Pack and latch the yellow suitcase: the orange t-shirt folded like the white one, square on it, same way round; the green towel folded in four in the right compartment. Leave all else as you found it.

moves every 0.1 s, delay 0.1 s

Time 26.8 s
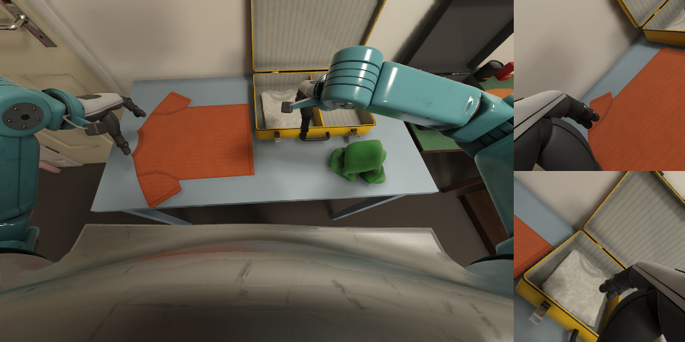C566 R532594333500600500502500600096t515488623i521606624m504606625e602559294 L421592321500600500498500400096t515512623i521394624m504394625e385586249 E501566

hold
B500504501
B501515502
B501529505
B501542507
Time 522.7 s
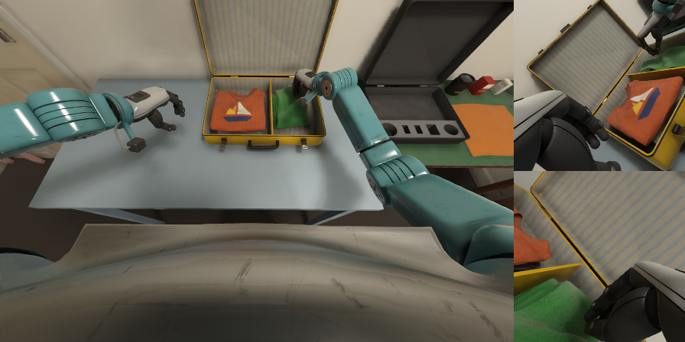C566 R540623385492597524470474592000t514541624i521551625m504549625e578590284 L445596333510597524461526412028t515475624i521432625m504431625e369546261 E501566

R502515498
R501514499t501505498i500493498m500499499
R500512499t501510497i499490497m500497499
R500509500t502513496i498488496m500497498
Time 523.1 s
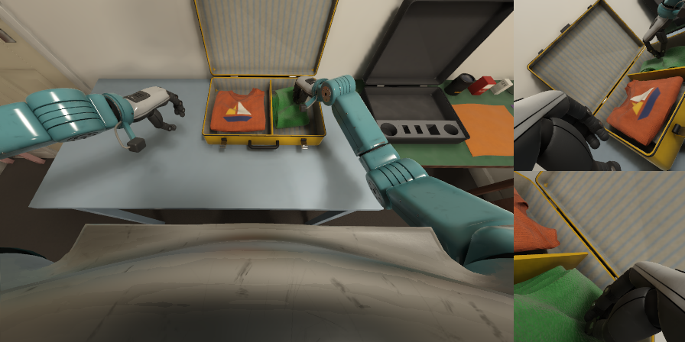C566 R541628384492597523470475592000t514541624i522550625m504549625e578591283 L445596333510597524461526412028t515475624i521432625m504431625e369546261 E501566

R500505500
R500502500
hold
hold
hold
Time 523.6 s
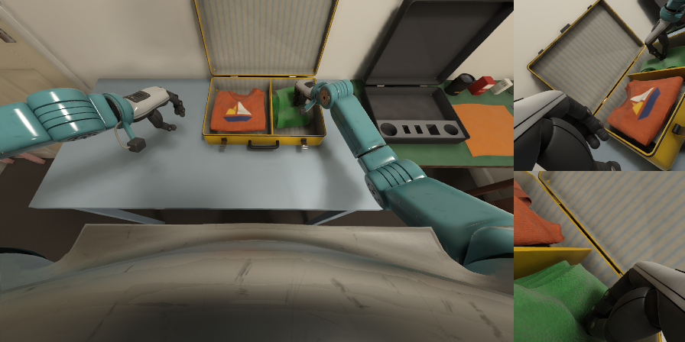C566 R541631384492597523470475592000t513542624i520548625m504549624e577592283 L445596333510597524461526412028t515475624i521432625m504431625e369546261 E501566

R500501500
R500502500
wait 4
R500502500
hold
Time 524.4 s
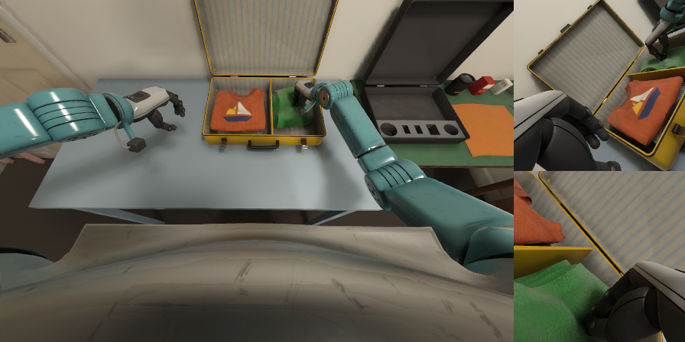C566 R541631384492597523470475592000t513542624i520548625m504549624e577592283 L445596333510597524461526412028t515475624i521432625m504431625e369546261 E501566

R500502500
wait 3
R500502500
hold
R500502500
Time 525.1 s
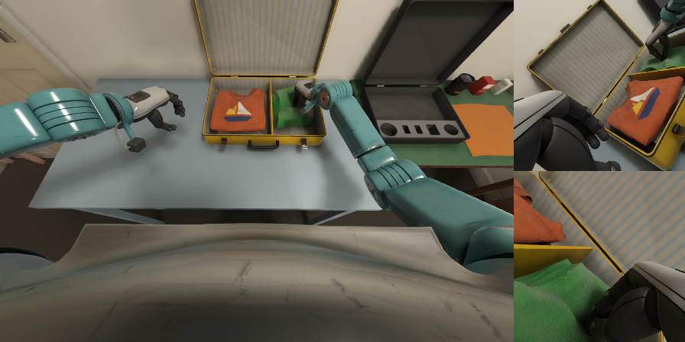C566 R541632384492597524470475592000t513542624i520548625m504549624e577592283 L445596333510597524461526412028t515475624i521432625m504431625e369546261 E501566

R500502500
hold
hold
R500502500
R500503500
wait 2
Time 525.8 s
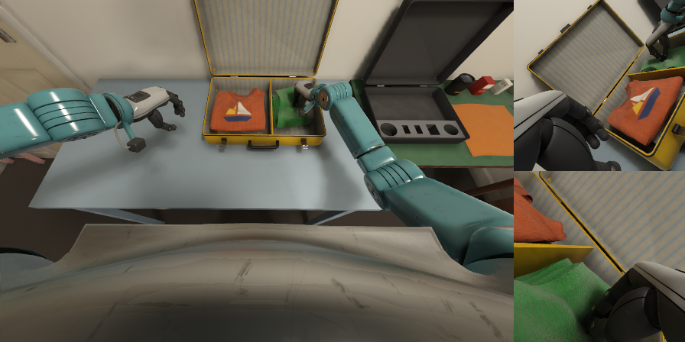C566 R541632384492597524470475592000t513542624i520548625m504549624e577592283 L445596333510597524461526412028t515475624i521432625m504431625e369546261 E501566

hold
R501502499499501499500
R501502498
R502502497500502500500
R503502496500503500500
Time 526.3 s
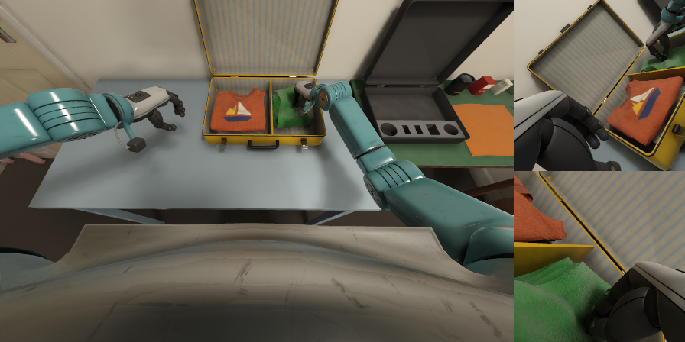C566 R541632384493597523471476593000t513543624i520549625m504549624e577592283 L445596333510597524461526412028t515475624i521432625m504431625e369546261 E501566

R504502494500503500500
R504502494500504500500
R504502494500504500500
R504502493500504500500
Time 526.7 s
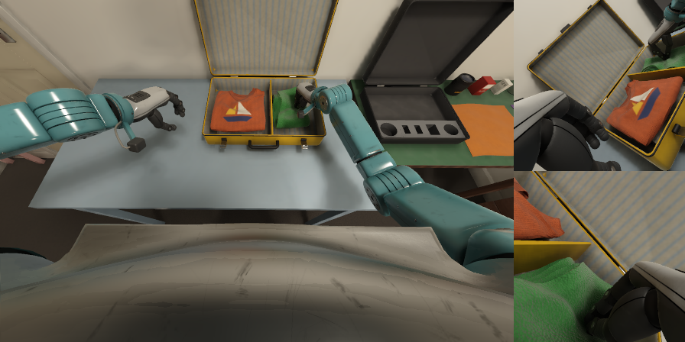C566 R543632382494597524476475594000t513543624i520549625m504549624e577594280 L445596333510597524461526412028t515475624i521432625m504431625e369546261 E501566

R504502493499504500500
R504502493499504500500
R504502494500504500500
R504501494500504500500
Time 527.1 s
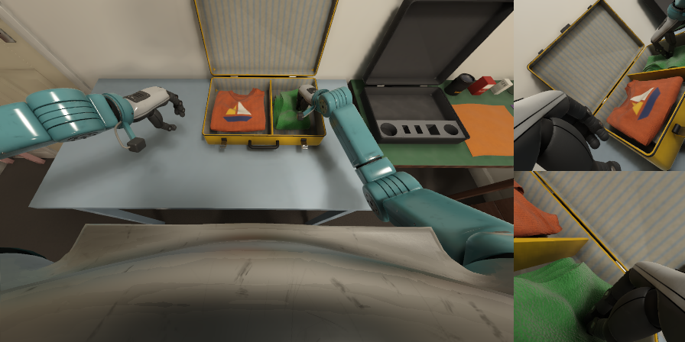C566 R544632379495597524481476595000t513543624i520549625m504549624e577596277 L445596333510597524461526412028t515475624i521432625m504431625e369546261 E501566

R503501494500504499500
R503502494500503499500
R502502496500502500500
R502502497
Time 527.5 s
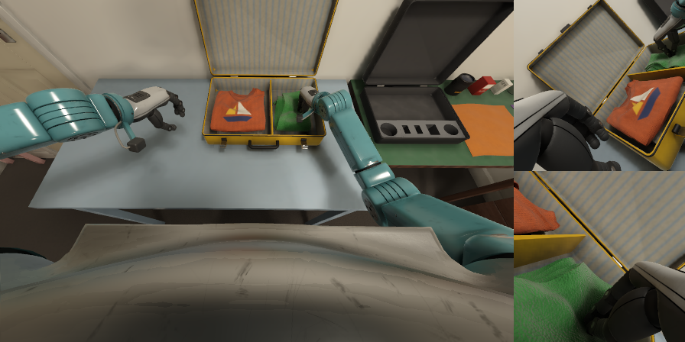C566 R545632377496597524485475596000t513543624i520549625m504549624e577598275 L445596333510597524461526412028t515475624i521432625m504431625e369546261 E501566

R501502498499501500500
hold
hold
hold
R501499500t503509496i500492497m501499499
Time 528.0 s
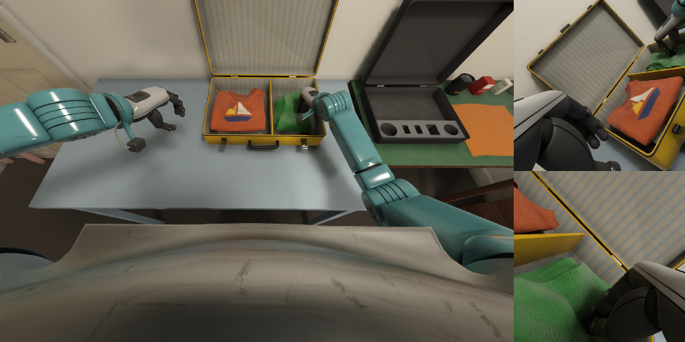C566 R545632376496597524487476596000t513543624i520549625m504549624e577598274 L445596333510597524461526412028t515475624i521432625m504431625e369546261 E501566

R500496500t503500499i501504501m500505500
R500492501t502490501i501511501m500508500
R499489501t502487501i500512500m500513501
R499485502t502487501i500513499m500511501
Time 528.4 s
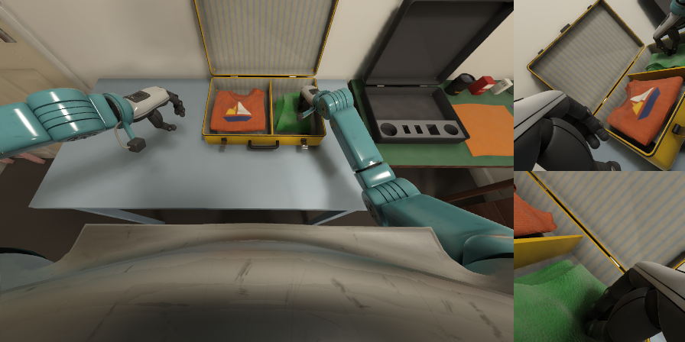C566 R545630376497597524487476596002t514538624i521554626m504555624e577598274 L445596333510597524461526412028t515475624i521432625m504431625e369546261 E501566

R498483503t501491501
R496483506500501500500t500497500
R494485508500502500500t500501500i500501500
R493488509500503500500
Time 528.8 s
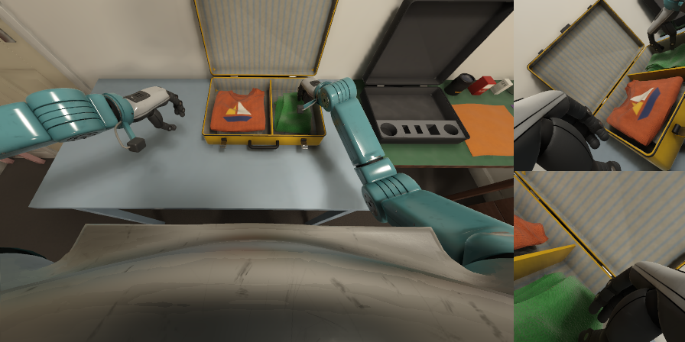C566 R544623378497597524488476596021t516528625i521564625m504564625e576597277 L445596333510597524461526412028t515475624i521432625m504431625e369546261 E501566

R492489511501503500500e496491513
R491491512500503500500e499488515
R492491513e497488515
R492493511500502500500e495490512
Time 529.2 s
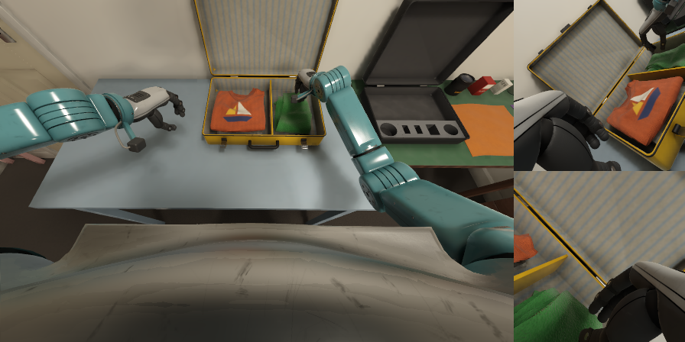C566 R541619383498597524492476597020t516529625i521564625m504564625e574593282 L445596333510597524461526412028t515475624i521432625m504431625e369546261 E501566

R493493510e496491511
R495495508e499492509
R497497506500501500500e501494507
hold
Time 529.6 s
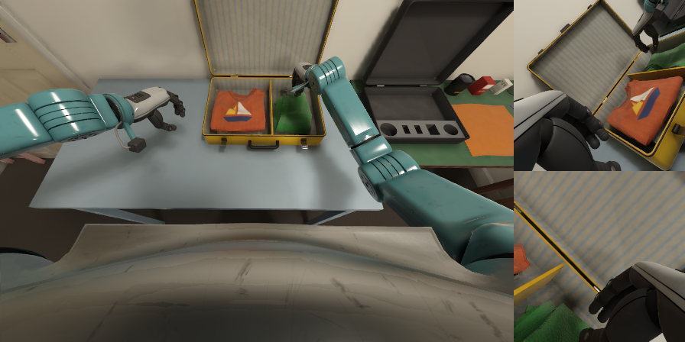C566 R538617387498597524493476597020t516529625i521564625m504564625e573589287 L445596333510597524461526412028t515475624i521432625m504431625e369547261 E501566

hold
hold
R499500497t499497500i500503500m500503500
R499500494t499492500i500509500m500509500
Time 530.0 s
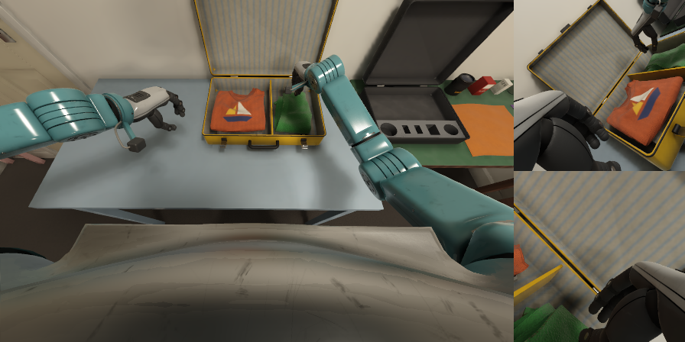C566 R538616387498597524494476597020t516529625i521564625m504564625e573588288 L445596333510597524460526412028t515475624i521432625m504431625e369546261 E501566

R500500491t500486500i500514500m500513500
R500500488499501500500t500483500i500516500m500516500
R499500484t500484500i500515500m500515500
R498500482498501500500t500490500i500509500
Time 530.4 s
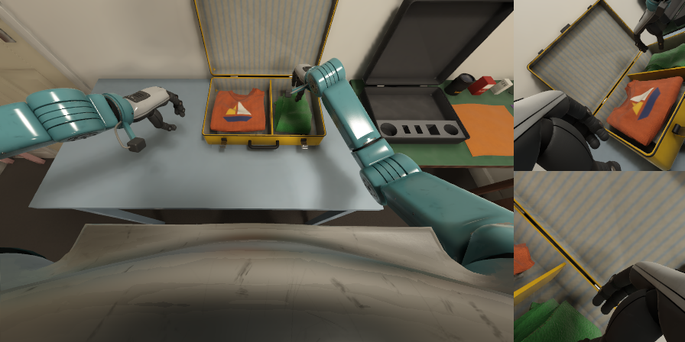C566 R538616383499597524494476597052t515513625i521581625m504580625e574590286 L445596333510597524461526412028t515475624i521432625m504431625e369546261 E501566

R499500482498501500500
R499501482498502500500
R499501482
R499500481498502500500
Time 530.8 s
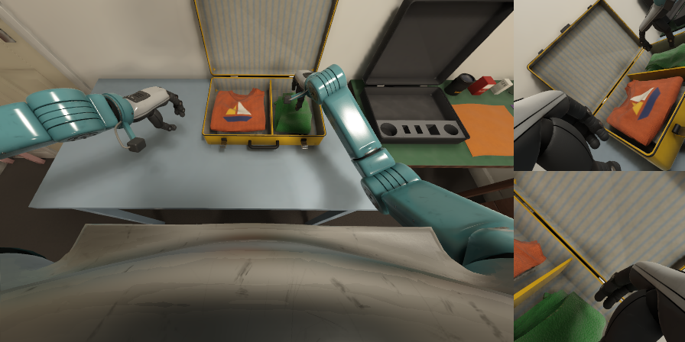C566 R537617375499598521497479598066t515506625i521587625m504587625e576593281 L445596333510597524461526412028t515475624i521432625m504431625e369546261 E501566

R499500482498502500500
R499501482498502500500
R499503482498501500500
R499505483498501500500
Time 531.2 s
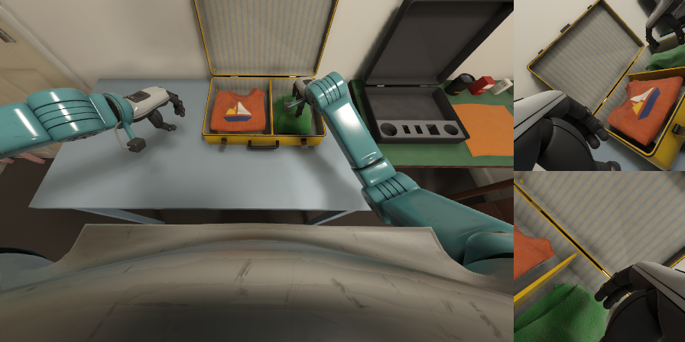C566 R537617367500598519499481598066t515506625i521587625m504587625e577596277 L445596333510597524461526412028t515475624i521432625m504431625e369546261 E501566

R499508484498501500500
R499510486498502500500
R499514489
R499516492499501500500
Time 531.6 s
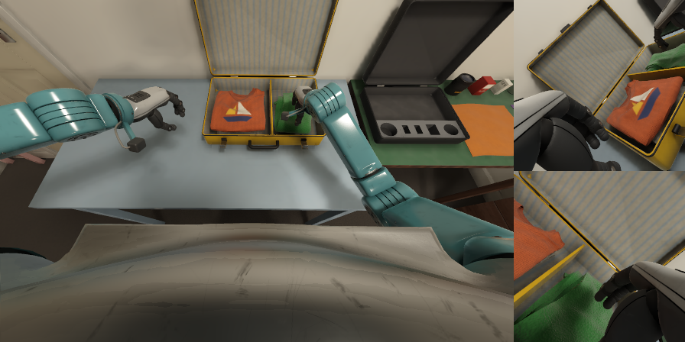C566 R536620361500599517501483599066t515506625i521587625m504587625e577599272 L445596333510597524461526412028t515475624i521432625m504431625e369546261 E501566

R499516495
R500514498
R500511499
R500508500
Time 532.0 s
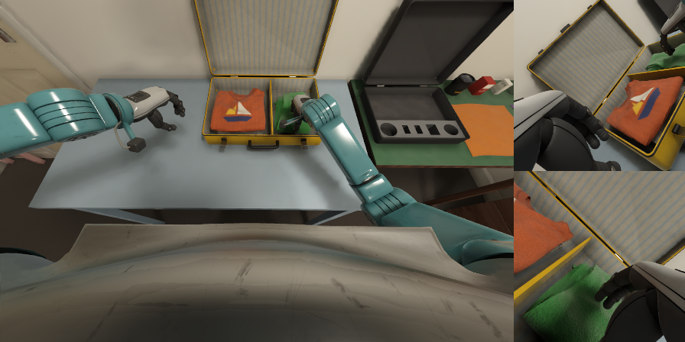C566 R536627359500599516502484599066t515506625i521587625m504587625e577601269 L445596333510597524461526412028t515475624i521432625m504431625e369546261 E501566

hold
hold
R500500500
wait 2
R500501500
R500503500
